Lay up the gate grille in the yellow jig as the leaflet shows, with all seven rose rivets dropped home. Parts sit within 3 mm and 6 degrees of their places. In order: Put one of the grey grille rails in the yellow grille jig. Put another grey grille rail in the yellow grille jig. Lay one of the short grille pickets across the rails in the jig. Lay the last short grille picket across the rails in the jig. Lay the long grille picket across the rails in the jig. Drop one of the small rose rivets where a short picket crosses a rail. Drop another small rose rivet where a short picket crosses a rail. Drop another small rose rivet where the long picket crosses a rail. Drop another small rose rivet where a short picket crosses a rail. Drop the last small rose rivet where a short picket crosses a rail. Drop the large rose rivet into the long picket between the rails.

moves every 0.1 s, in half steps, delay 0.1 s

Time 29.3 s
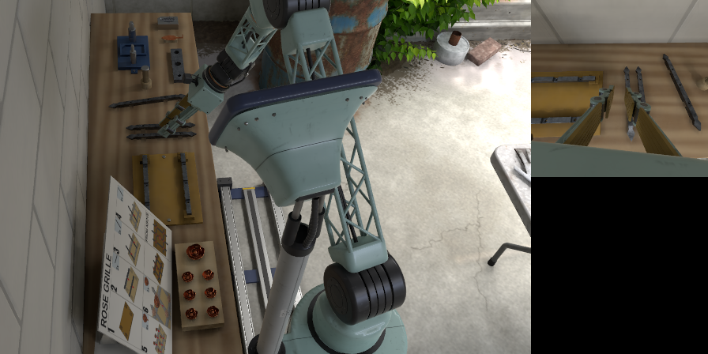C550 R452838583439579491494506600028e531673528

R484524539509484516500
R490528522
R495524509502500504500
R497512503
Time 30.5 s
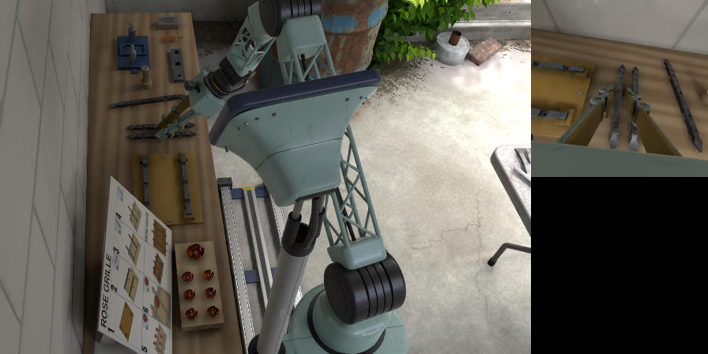C550 R449849589434574488482500598028e530688539

hold
hold
R500500500502500499472
hold
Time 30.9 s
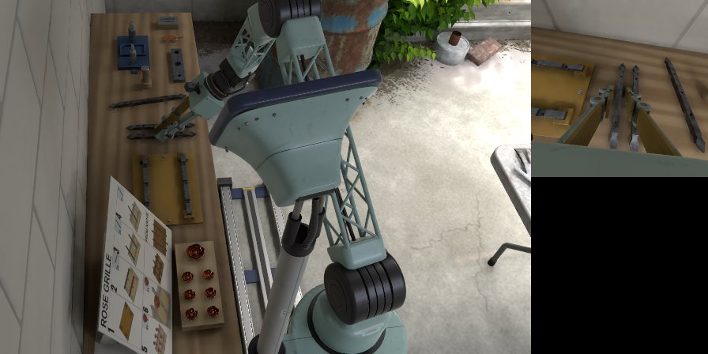C550 R449850589433574488482500598028e530689540

hold
hold
hold
hold
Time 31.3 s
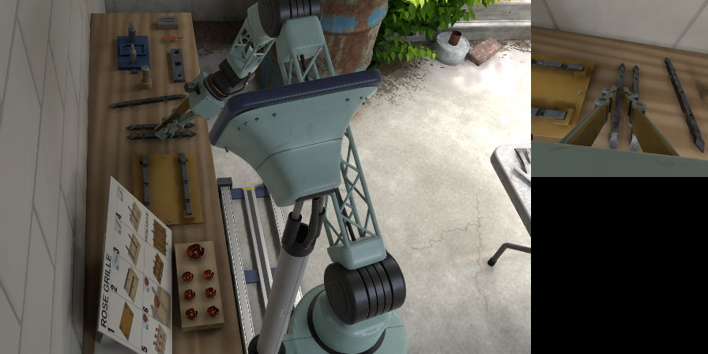C550 R449850589434574488482500598013e530688540

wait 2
R500482500
R501464497
R505442481
R508434457
R513448423
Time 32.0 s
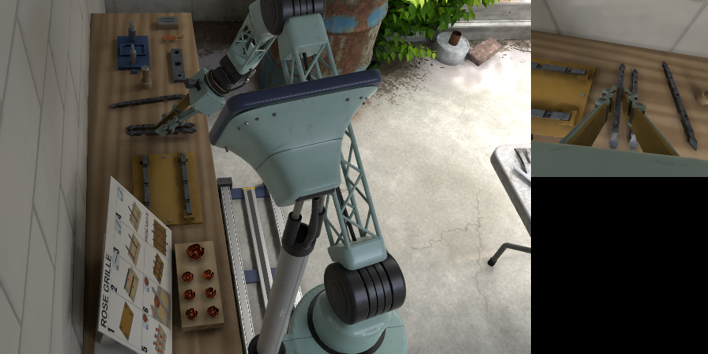C550 R449844588434574489483499598013e531683537

R518470399
R518490385
R519496383
R517500382
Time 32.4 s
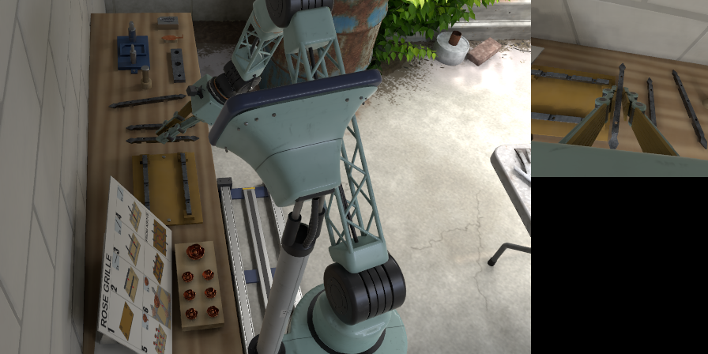C550 R453837569433574491484498599013e532670526

R519500381
R519500383
R519500383
R517502382
